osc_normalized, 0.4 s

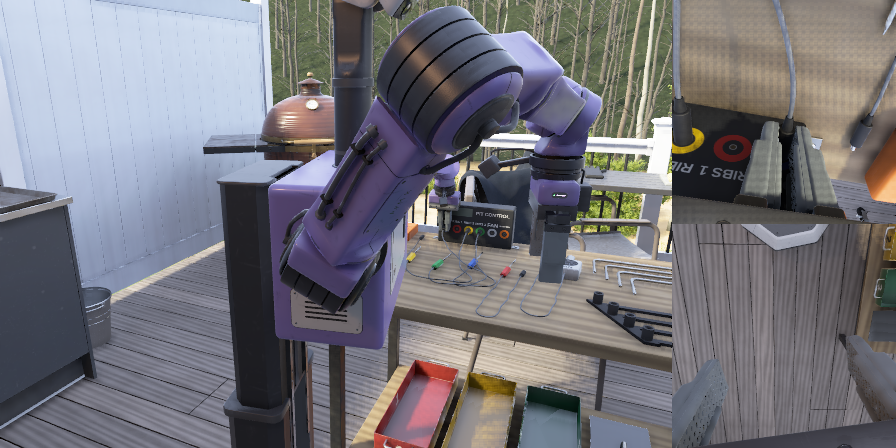R 349 -79 299, 0 0 -100, 0 100 0, 94. L 188 834 62, 4 20 -98, -98 19 0, 11. Base. Camera 219 -807 563, -23 93 -29, 97 24 -1

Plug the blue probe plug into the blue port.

[0.000, 0.000, 0.000, 0.000, 0.000, 0.000, -1.00, 0.000, 0.000, 0.005, 0.004, 0.001, 0.002, 0.42, 0.000, 0.000, 0.000]
